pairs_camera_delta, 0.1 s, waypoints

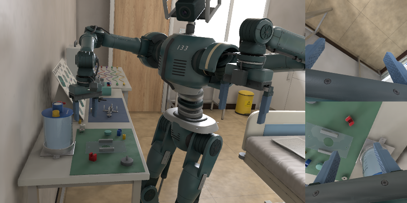R -251 52 988, -8 95 30, -72 15 -68, 64. L 234 27 702, -8 95 29, 61 28 -74, 110. Base. Camera 544, 8 -95 -30

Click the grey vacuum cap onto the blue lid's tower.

R: position x=+42 y=+32 z=+4 rotation rx=+0.2 ry=-1.3 rz=-0.6 | L: position x=-1 y=-1 z=+0 rotation rx=+0.4 ry=+0.5 rz=+0.1 | base forward=+0 left=+0 turn_left=+0.0
